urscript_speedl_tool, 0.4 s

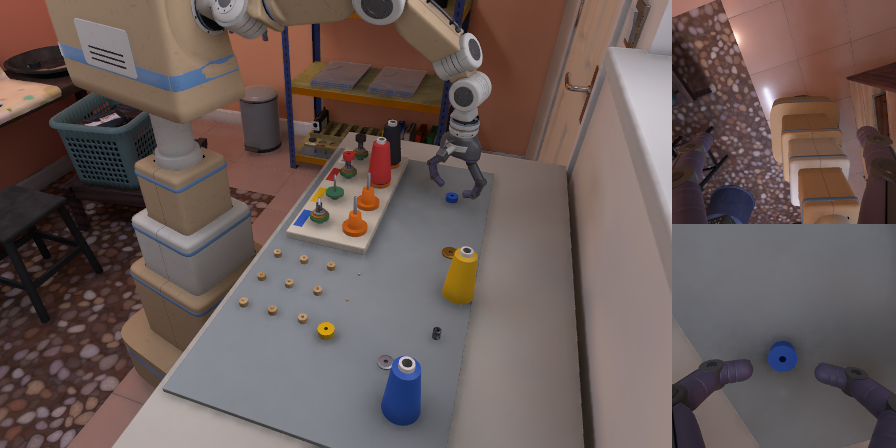R 265 586 902, 0 100 0, -72 0 70, 49, tips 0 -33 131, 0 33 131. L -286 423 1596, 0 100 0, 82 0 -57, 126, tips 0 75 146, 0 -74 147. Base. Camera 1480, 0 60 80, 100 0 0

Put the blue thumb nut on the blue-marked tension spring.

speedl(in_tool([0.003, -0.002, 0.053, 0.00, 0.00, 0.00]), a=5) # right
rq_move(177) # right
set_thumb([0.000, 0.014, -0.003]) # right
set_index([0.000, -0.016, 0.000]) # right
speedl(in_tool([0.000, 0.000, 0.000, 0.00, 0.00, 0.00]), a=5) # left
rq_move(0) # left
set_thumb([0.000, 0.000, 0.000]) # left
set_index([0.000, 0.000, 0.000]) # left
set_base([0.000, 0.000, 0.000])
